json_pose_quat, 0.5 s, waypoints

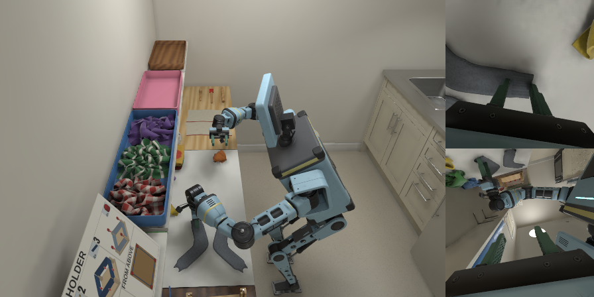R 450 -164 271, 1 100 1, -100 1 0, 60. L 579 163 18, -1 1 -100, 13 -99 -1, 42. Base. Camera 518 1239 1348, -5 -78 -62, -100 5 2
{"right": {"position": [0.450, -0.164, 0.271], "rotation": [0.503, -0.495, 0.500, 0.501], "gripper": 0.060}, "left": {"position": [0.579, 0.163, 0.018], "rotation": [0.003, -0.998, -0.065, 0.002], "gripper": 0.042}, "base": [0.000, 0.000, 0.000]}

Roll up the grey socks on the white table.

{"left": {"position": [0.579, 0.163, 0.015], "rotation": [0.002, -0.998, -0.066, 0.001]}}
